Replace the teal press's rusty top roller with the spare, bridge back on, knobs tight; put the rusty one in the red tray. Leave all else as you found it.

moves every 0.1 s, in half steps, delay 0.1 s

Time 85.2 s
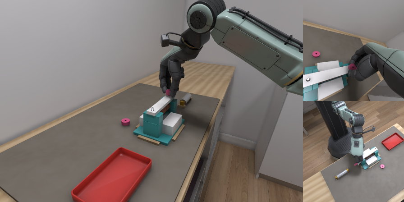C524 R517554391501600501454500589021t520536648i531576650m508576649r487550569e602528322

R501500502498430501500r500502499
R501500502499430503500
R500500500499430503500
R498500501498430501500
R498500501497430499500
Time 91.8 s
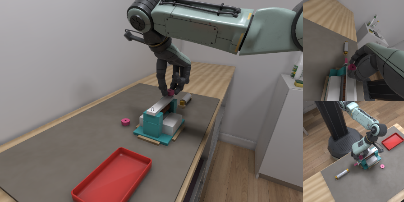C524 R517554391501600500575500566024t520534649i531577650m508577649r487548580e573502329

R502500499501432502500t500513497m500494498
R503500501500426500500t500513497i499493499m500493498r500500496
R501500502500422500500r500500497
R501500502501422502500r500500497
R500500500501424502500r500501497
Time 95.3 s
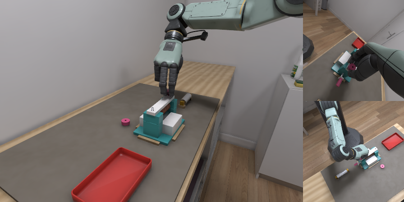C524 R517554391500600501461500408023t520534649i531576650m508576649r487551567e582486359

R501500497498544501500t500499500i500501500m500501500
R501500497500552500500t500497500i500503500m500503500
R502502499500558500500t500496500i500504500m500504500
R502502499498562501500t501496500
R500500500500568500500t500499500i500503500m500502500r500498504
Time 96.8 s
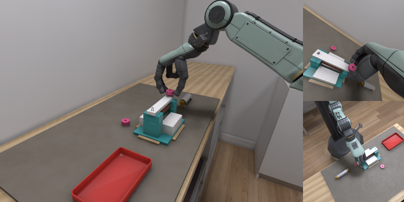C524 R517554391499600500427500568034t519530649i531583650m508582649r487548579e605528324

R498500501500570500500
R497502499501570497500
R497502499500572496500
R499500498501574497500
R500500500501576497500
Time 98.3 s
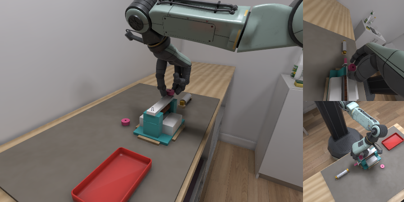C524 R517554391500600501584500555034t519530649i531583650m508582649r487548579e570498331

hold
Rt500502500i500498500m500499501
Rt500505500i500495500m500496501
Ri500495500
R500498500498498501500t500505500i500495500m500494500
R500498500500494500500t500501500i500499500m500499500
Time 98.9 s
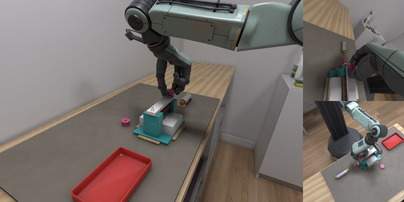C524 R517554391500600500583500555026t519533649i531578650m508579650r487548579e570498331

R500500500500486500500t501505498i500498499m500498498r500500499
R500500500500468500500t501511497i499496499m500496498r500500496
R500500500500450500500t501514496i499494498m499494497
R500500500500438500500r500500496
R503500501500432500500t500514497i499493498m500493498r500500497
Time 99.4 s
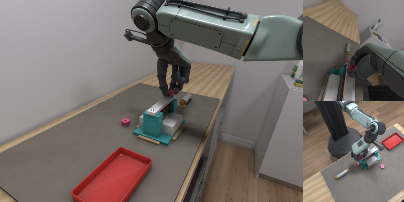C524 R516554391500600500563500578022t520536648i530576650m508576649r487549576e578510326

R503500501501426502500m500494498r500500497
R501500502501422502500r500501497
R500500500500420500500t500514496r500501497
R500500500500422500500
R501500502501424502500r500501497
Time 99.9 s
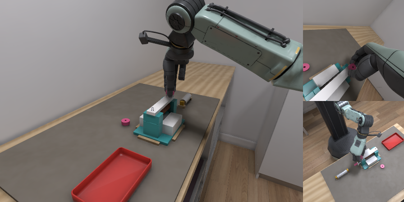C524 R517554391501600500494501600021t520536648i530576650m508576649r487550571e595524321

R501500502501426502500
R501500502501430502500
R501500502499430503500r500502499
R501500502498428501500
R499500503498428501500
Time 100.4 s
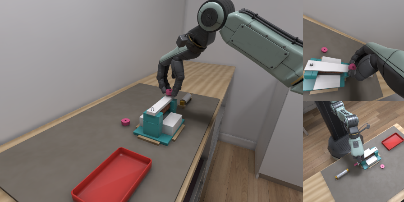C524 R517554391501600501436500577021t520536648i530576650m508576649r487551568e604528323

R499500503498430501500
R498500501498430501500
R498500501498430501500
R499500503496428502500
R498500501496426502500
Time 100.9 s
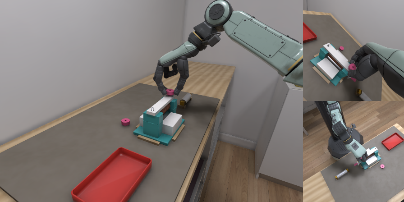C524 R517554391501600501401500513021t520536648i530576649m508576649r487552568e604523335

R498500501498424501500
R498500501497422499500
R498500501497422499500
R498500501497428499500
R498500501497436499500
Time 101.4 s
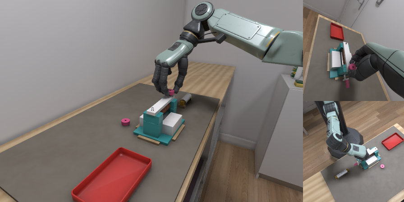C524 R517554391500600501418500443021t520536648i530576650m508576649r487552568e594508350

R497500499497442499500
R497500499497448499500t499514496m500495499
R497500499497456499500
R499500498499464498500
R499500498500472500500
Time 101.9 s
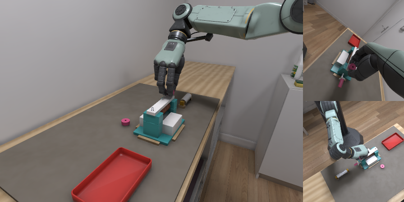C524 R517554391499600500452500412021t520536648i530576650m508576650r487552568e585491358

R499500498499482498500
hold
hold
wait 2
Rt499507498i500496499m500497499
R497500499500502500500t500501500i500499500m500499500
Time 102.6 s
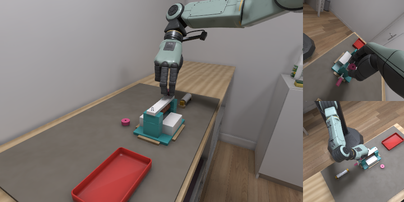C524 R517554391500600500465500406021t519536648i530576650m508576650r487552568e581482361

R497500499500514500500t500499500i500501500m500501500
R499500498500526500500
R499500498500536500500i500501500m500502500
R502500499500544500500t500500499i500502500m500502500
R501502497498552501500t500497500i500505500m500504500
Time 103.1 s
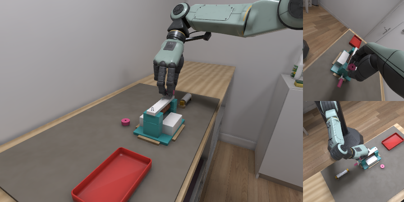C524 R516554391500600501445501416025t519533649i531578650m508578650r487552568e588497356

R501502497498558501500t501496500
R502500499500562500500i500502500
R500500500500566500500t500499500m500502500r500499502
R500502500500572500500r500498506
R499502498500576500500r500499506
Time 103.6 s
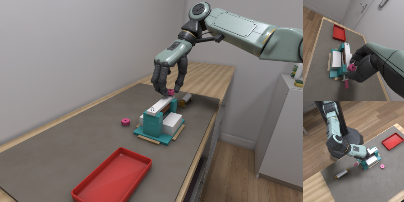C524 R517554391500600500408500462033t520530648i531582650m508582650r487551569e600516344

R501500497500576500500i500501500r500499507
R500500500502574499500r500499506
R500500500502572499500r500498505
R500502500500570500500
R499502498500570500500
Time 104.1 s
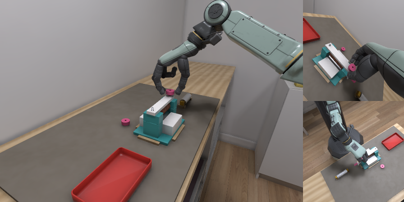C524 R517554391500600500405500532034t519530648i531583650m508583650r487549579e606527330

R499502498502570499500
R498500501502570499500
R498500501501570497500
R498502501501570497500
R497502499501570497500
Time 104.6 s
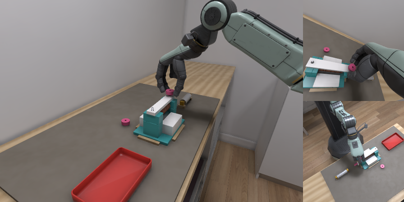C524 R517554391499600500441500581034t519530648i531583650m508583650r487548579e604528323

R499500498501572497500
R499500498501574497500
R498502501499576498500
R498502501498578496500
R500500500498578496500
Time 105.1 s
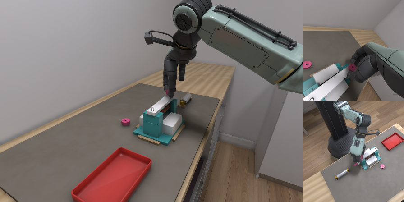C524 R517554391499600500508500600034t519530648i531583650m508583650r487548579e592522322

R499498498499576498500
R499498498499570498500
R500498500498564496500
R500498500499556498500
R500498500499544498500
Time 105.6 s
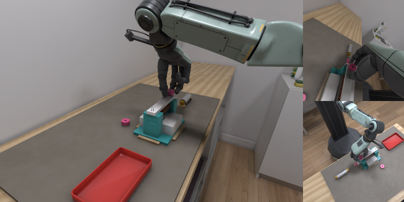C524 R516554391500600500574500567034t519530648i531583650m508583650r487548579e572502329

R503498501499524498500
hold
hold
R499500498
hold
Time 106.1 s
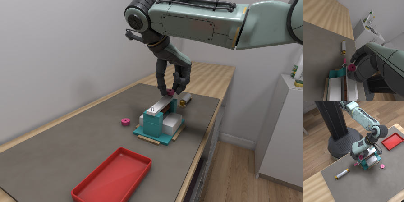C524 R517554391500600500584500555034t519530648i531583650m508583650r487548579e570497331

hold
hold
R498500501
hold
hold
hold
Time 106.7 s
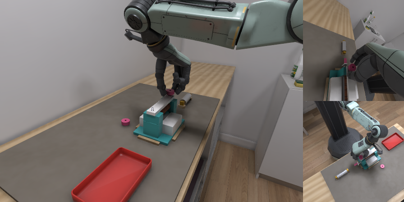C524 R516554391500600500584500555034t519530648i531583650m508583650r487548579e569497332

R502500499t500502500i500498500m500497500
Rt500504500i500496500m500495500
Rt500504500i500496500m500495500
R500500500500498500500t500504500i500496500m500495500
R500500500500494500500t500503500i500496500
R502500499500486500500i500499500m500499500
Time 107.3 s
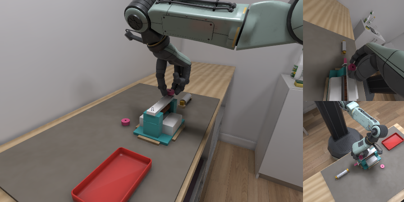C524 R517554391500600500583500555025t519533648i531578650m508577650r487548579e570497331

R500500500500468500500t501508498i499498499m500497498r500500497
R500500500500450500500t501513496i499496498m500495497r500500496
R500500500501438502500t500513496i499495498m500494497
R501500502501432502500t500513497i499493499m500493498r500500497
R501498502500426500500r500500497
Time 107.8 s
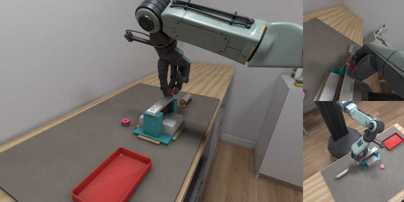C524 R516554391500600500558500582021t520536648i530577649m508576649r487548576e578510326

R501498502500422500500r500500497
R500500500501422502500t500514496r500501497
R500500500501424502500i500495498r500501497
R500500500501424502500
R500500500500428500500r500501497
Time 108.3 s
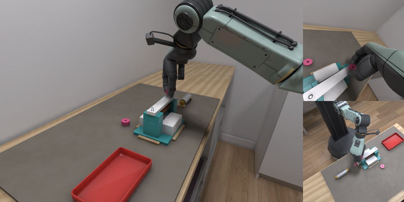C524 R517554391500600500488500599021t520535648i530576650m508575650r487549571e595524321

R500500500500430500500
R500500500499430503500
R500500500499430503500r500502499
R500500500498430501500
R498500501500430500500
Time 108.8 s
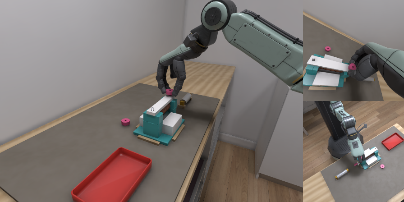C524 R517554391500600500427500569021t520536648i531576649m508575650r487551568e605528324

R498500501500432500500
R500500500498430501500
R500500500498428501500
R500500500498426501500
R499500498500424500500
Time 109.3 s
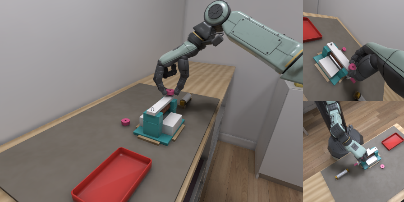C524 R517554391500600501400500507021t520535648i531576649m508575650r487552568e604523335

R499500498499422498500
R499500498497424499500
R499500498498430501500
R499498498500436500500
R499500498500442500500
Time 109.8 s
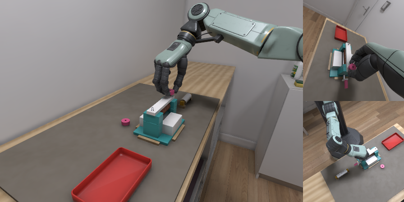C524 R517554391499600500424500435021t520535648i531576649m508575650r487552568e592504352

R499500498500446500500
R499498498499454498500
R500500500501462497500
R499500498502470499500
R499500498500478500500
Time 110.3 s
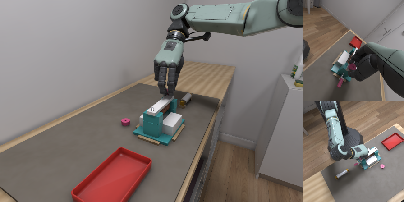C524 R517554391500600500458500409021t520536648i531576649m508575650r487552568e584488359

R499498498500486500500
R499494498
R500494500
hold
hold
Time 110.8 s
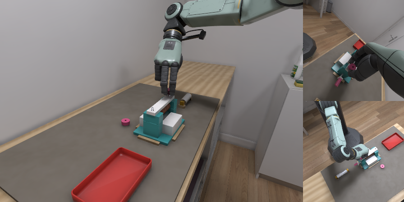C524 R517553391499600500469500405021t519535648i531576649m508575650r487552568e580480361

R500498500t500509498i499498500m500496498
R498488501
R496478500500504500500
R483482505500512500500m500495498
R468496513500522500500i500496499m500494498
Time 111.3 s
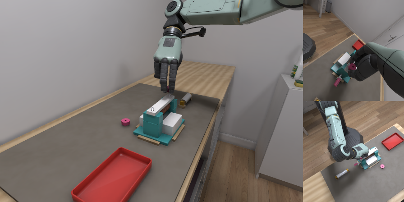C524 R516550391500600500467500405022t519536648i531577650m508576650r487552568e580481361

R459508517500538500500t500510498
R457524517500554500500t500512497i499495499m500493498
R452540520500568500500t500513496i499494498m500493497
R448548521501578502500m500492497
R450554520501582502500
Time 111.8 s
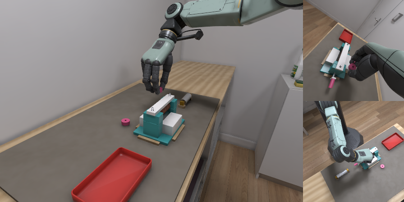C524 R505555395501600500431500427021t519536648i531576650m508576650r487552568e580482360

R452556520503582501500
R453556517503578501500
R458556515503574503500
R467552514503556503500
R473550509503536503500
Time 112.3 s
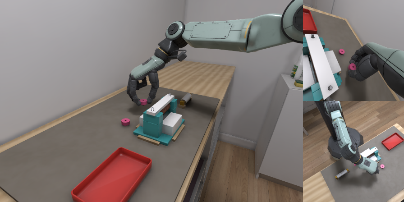C524 R492570401501600499400501494021t519536648i531576649m508576650r487552568e584499350

R483538507503520501500
R494528502t502513497i499495499
R498514501
R502506499501500502500
hold
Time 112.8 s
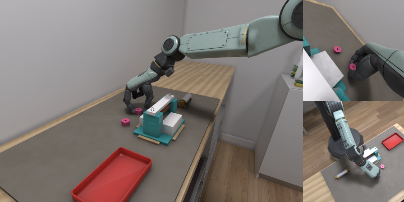C524 R488579402500600500401500512021t519536648i531576650m508576650r487552568e581496349

hold
Rt501511498i499496499m499494498
Rt500504499i500498499m500498499
Rt500500499i500501500m500501500
R500500500t500499500
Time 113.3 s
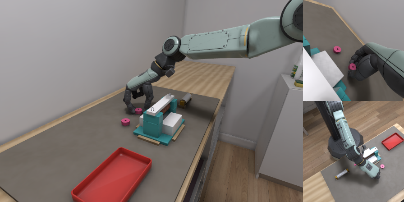C524 R489579402500600500401500512022t520535649i531576650m508576650r487552568e581497349

R498490501i500501500m500501500
R500476500t500499500i500501500m500501500
R501462497500502500500t500498500i500503500m500503500
R504452494501504502500t500494500i500506500m500507500r500499503
R506452493504506505500t500491500i500509500m500510500r500498506
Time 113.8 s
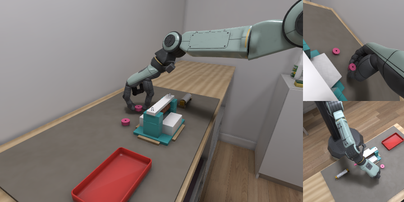C524 R489573402499600500401499513028t519532648i531579650m508579650r487552568e584503346

R509458490506508509500t500489500i500511500m500511500r500499506
R512462487506508510500t500491500i500509500m500509500r500499506
R513464484507510512500r500499506
R516464481509510516500r500498505
R523464476507512517500
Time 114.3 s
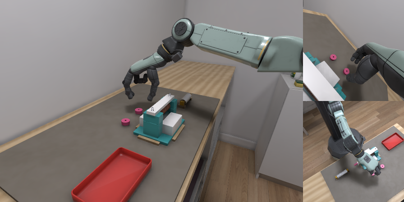C524 R491561399490599507403488521054t519520649i531592650m508593650r487549578e594517336

R528464469507514517500
R532462461506514515500
R539464447499518507500
R547470440494520500500
R547486440492520497500
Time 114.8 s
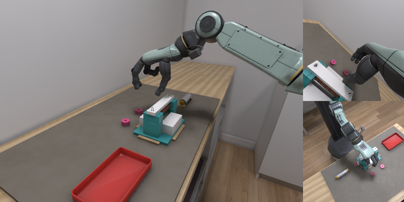C524 R499551389479597513409476532055t519519649i531593650m508593650r487548579e605528325

R543502446491518495500
R530512462494512496500
R517514478497506499500
R507510491498504501500
hold
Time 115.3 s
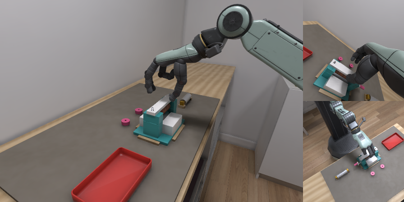C524 R509551377482598511414479546055t519519649i531593650m508593650r487548579e613534315

hold
hold
R498510501495498493500t500504500i499497500m500496500
R496522502491498484500t500508500i499493500m500493500
R495526504490500480500t500511500i500490500m500490500
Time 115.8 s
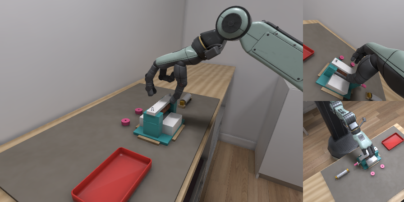C524 R509553377486599508413483547051t519521649i531591650m508591650r487548579e612534316

R495528504488500481500t500511500i500489500m500489500
R496522502490500485500t500510500i500489500m500489500
R498514501494500490500t501500500i500499500m500499500
Rt501506498i500497499m500496498r500500498
R500502500t501514496i499494498m499494497r500500496
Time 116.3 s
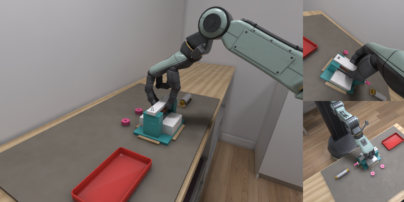C524 R509559377500600500412500547027t520533648i531579650m508579650r487548579e605529321

Rt501519495i499490498m499490497
Rt501516496i499491498r500500496
Rt502516496r500500497
R500498500r500500497
R500490500r500501497
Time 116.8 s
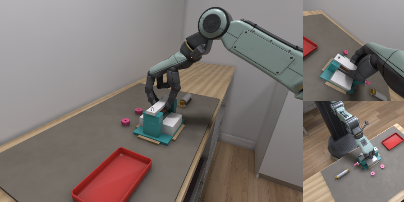C524 R509559377500600500412500547023t520535648i531577650m508577649r487548573e605530321

R498478501r500501497
R494464502
R488458507r500501497
R465476521
R442502532499498498500
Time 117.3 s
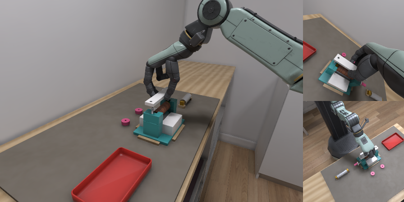C524 R505552379500600500412500547023t520535648i531576650m508576649r487550568e600526324

R435524537t501517495m500493497r500502499
R437538536500498500500
R446548531501498502500
R453552528
R461554522503498501500
